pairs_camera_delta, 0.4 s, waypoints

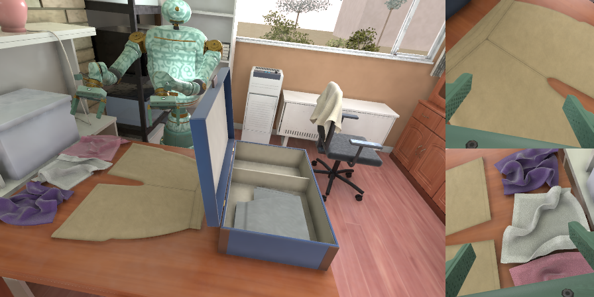R -603 -153 1031, -16 97 -19, -99 -15 8, 110. L -259 -114 1045, 11 98 -16, -96 6 -29, 108. Base. Camera 709, 9 -85 -52

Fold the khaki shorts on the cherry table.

R: position x=-9 y=+92 z=+56 rotation rx=+0.4 ry=+0.2 rz=-0.2 | L: position x=-10 y=+90 z=+56 rotation rx=+0.1 ry=+0.0 rz=-0.1 | base forward=+0 left=+0 turn_left=+0.0
